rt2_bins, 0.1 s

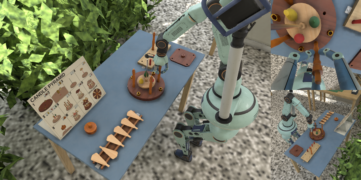R 356 76 127, 0 -2 -100, -21 -98 2, 14, tips 0 -13 146, 14 8 147, -14 8 146. Base. Camera -79 1065 1186, 34 -55 -76, -84 -54 1

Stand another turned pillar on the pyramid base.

0 128 128 128 128 128 128 220 128 126 128 129 129 128 127 129 128 128 128 128
